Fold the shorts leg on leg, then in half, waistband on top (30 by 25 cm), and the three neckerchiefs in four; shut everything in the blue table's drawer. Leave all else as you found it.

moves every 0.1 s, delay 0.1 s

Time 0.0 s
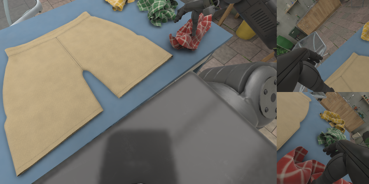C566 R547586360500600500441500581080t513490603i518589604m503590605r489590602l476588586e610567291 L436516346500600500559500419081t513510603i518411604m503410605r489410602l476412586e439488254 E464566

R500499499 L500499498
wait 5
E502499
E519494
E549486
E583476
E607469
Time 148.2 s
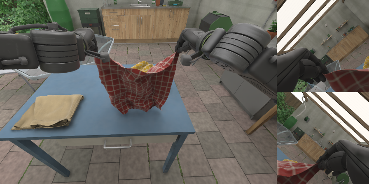C542 R535544351489579561487438578000t512541604i519545606m503542607r489539602l477540592e607562287 L463544351496579561505562421000t510443596i517465602m505471600r489462602l477460592e396516276 E500542

B478560501
B479555501
B482547500
B486538500
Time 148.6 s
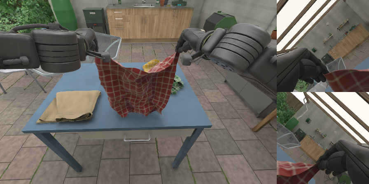C542 R536544351490579561486438578000t512541604i519545606m503542607r489539602l477540592e608562287 L464544351496579561505562421000t510443596i517465602m505471600r489462602l477460592e397516277 E500542

B490527501
B494515501
hold
hold
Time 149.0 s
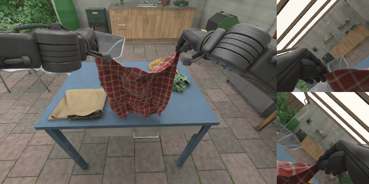C542 R536544351490579561487438578000t512541604i519545606m503542607r489539602l477540592e608562287 L464544352496579561505562421000t510443596i517465602m505471600r489462602l477460592e398516277 E500542

hold
hold
hold
hold
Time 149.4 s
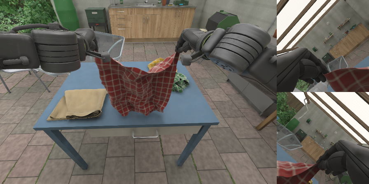C542 R535545351489579561487438578000t512541604i519545606m503542607r489539602l477540592e607562287 L463544351496579561505562421000t510443596i517465602m505471600r489462602l477460592e396516276 E500542

hold
hold
hold
hold
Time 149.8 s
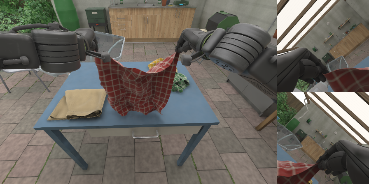C542 R535545351489579561487438578000t512541604i519545606m503542607r489539602l477540592e607562287 L463544351496579561505562421000t510443596i517465602m505471600r489462602l477460592e396516276 E500542

hold
hold
hold
hold
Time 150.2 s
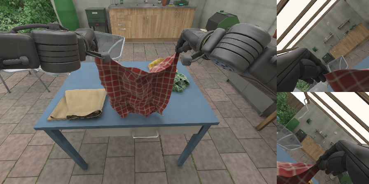C542 R536545351489579561487438578000t512541604i519545606m503542607r489539602l477540592e607562287 L464544351496579561505562421000t510443596i517465602m505471600r489462602l477460592e396516276 E500542

hold
hold
hold
R502500494 L499500495
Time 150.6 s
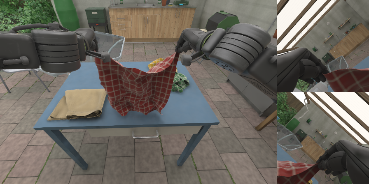C542 R536545351489579561487438578000t512541604i519545606m503542607r489539602l477540592e607562287 L464544351496579561505562421000t510443596i517465602m505471600r489462602l477460592e396516276 E500542

R504500490500501500500e508495493 L498500490500501500500
R507500484e512490489 L497500485e495497491
R509500481500502500500e515486485 L496500481500502500500e494494486
R510501478500502500500e516485483 L495501479e493495485
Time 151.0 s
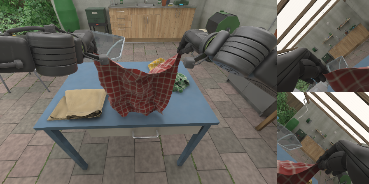C542 R537545347490579561487438578000t512541604i519545606m503542607r489539602l477540592e610559284 L463545348497579561504562421000t510443596i517465602m505471600r489462602l477460592e394516273 E500542

R510500477500502500500e516485481 L495501478500502500500e491499486
R510501477500502500500e515485481 L495501479e490502488
R510501478500502500500e514486481 L495501480500502500500e490504489
R509501481500502500500e512488483 L496501482e491504490
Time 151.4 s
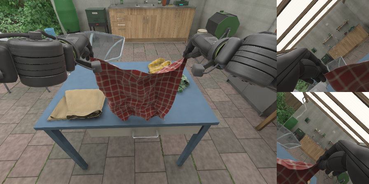C542 R541545340491578561489438578000t512541604i519545606m503542607r489539602l477540592e615554277 L461545341498579562502562421000t510443596i517465602m505471600r489462602l477460592e391516269 E500542

R507500483e508490486 L497501484
R505500489499501500500e505493491 L498501489
hold
Lm500502499
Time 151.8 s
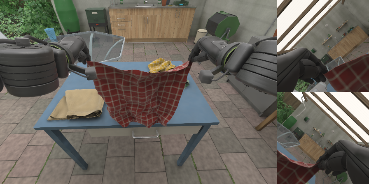C542 R543546336492579561490438578000t512541604i519545606m503542607r489539602l477540592e618552273 L460546337499579562502562421000t510443596i517465602m505471600r489462602l477460592e389517267 E500542

hold
hold
Lm500503498
hold
